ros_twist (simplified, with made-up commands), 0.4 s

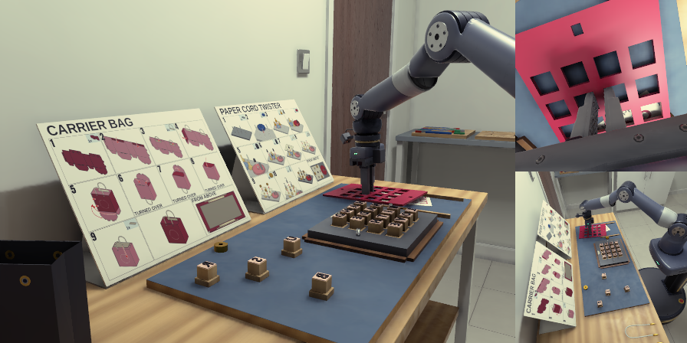R 561 -380 34, -5 0 -100, -14 -99 1, 12. Base. Camera 154 784 337, 54 -82 -20, -84 -55 -1

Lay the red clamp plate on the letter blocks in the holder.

twist: {linear: {x: -0.008, y: 0.014, z: 0.121}, angular: {x: 0.00, y: -0.02, z: -0.09}}
gripper: {position: 0.000}
cmd_vel: {linear: {x: 0.000, y: 0.000}, angular: {z: 0.000}}
